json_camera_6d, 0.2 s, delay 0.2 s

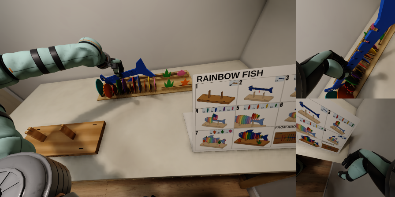R 522 40 170, -13 93 34, 49 -23 84, 18, tips 13 24 104, 18 55 105, 3 55 105. L -135 -114 568, 15 63 76, -25 77 -59, 2, tips 13 -32 104, 18 -46 105, 4 -48 105. Base. Head 30 33. Camera 1255, -13 -69 -71
{"right": {"position": [0.522, 0.040, 0.170], "rotation": [-0.863, -0.274, 0.424, 0.487, -0.234, 0.841], "gripper": 0.018, "thumb": [0.013, 0.024, 0.104], "index": [0.018, 0.055, 0.105], "middle": [0.003, 0.055, 0.105]}, "left": {"position": [-0.135, -0.114, 0.568], "rotation": [0.959, 0.101, -0.267, -0.245, 0.768, -0.592], "gripper": 0.002, "thumb": [0.013, -0.032, 0.104], "index": [0.018, -0.046, 0.105], "middle": [0.004, -0.048, 0.105]}, "base": [0.000, 0.000, 0.000], "head": [0.522, 0.576]}

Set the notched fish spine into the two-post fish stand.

{"right": {"position": [0.522, 0.040, 0.170], "rotation": [-0.863, -0.275, 0.423, 0.487, -0.234, 0.841], "gripper": 0.018, "thumb": [0.013, 0.024, 0.104], "index": [0.018, 0.055, 0.105], "middle": [0.003, 0.055, 0.105]}, "left": {"position": [-0.139, -0.031, 0.548], "rotation": [0.930, 0.166, -0.327, -0.335, 0.749, -0.572], "gripper": 0.000, "thumb": [0.013, -0.035, 0.103], "index": [0.018, -0.044, 0.104], "middle": [0.004, -0.048, 0.105]}, "base": [0.000, 0.000, 0.000], "head": [0.521, 0.576]}
